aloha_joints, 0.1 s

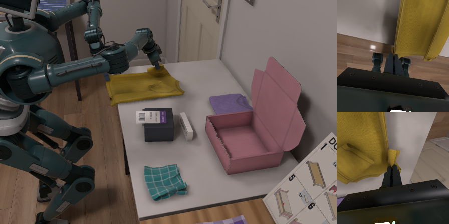R joints 99 0 -102 67 -90 60 -120, 574 105 68, 35 26 -90, -19 96 20, 3. L joints 99 40 -100 136 79 -78 99, 330 92 39, 20 -10 -97, 1 -99 11, 3. Torso joints 251. Base. Camera 294 -1206 830, 20 76 -61, 97 -23 3
[1.722, 0.691, -1.739, 2.376, 1.386, -1.359, 1.726, 0.02, 1.725, 0.002, -1.782, 1.163, -1.579, 1.052, -2.086, 0.03, 0.251, 0.000, 0.000, 0.000]

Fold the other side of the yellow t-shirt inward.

[1.765, 0.520, -1.746, 2.302, 1.457, -1.493, 1.784, 0.01, 1.742, 0.056, -1.783, 1.235, -1.605, 1.025, -1.967, 0.00, 0.251, 0.000, 0.000, 0.000]
